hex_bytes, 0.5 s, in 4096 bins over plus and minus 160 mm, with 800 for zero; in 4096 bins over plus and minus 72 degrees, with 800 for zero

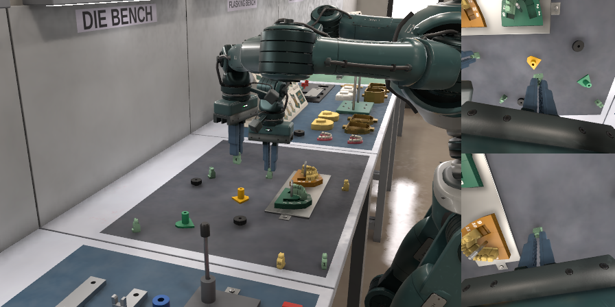R 102 460 1227, 0 100 0, -95 0 32, 7. L 10 361 1074, -1 100 0, -58 0 -81, 5. Base. Camera 1355, 0 33 95, 100 1 0

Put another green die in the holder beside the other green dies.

800800800800800800FF8CCB67F8878048031E4FF2800800800
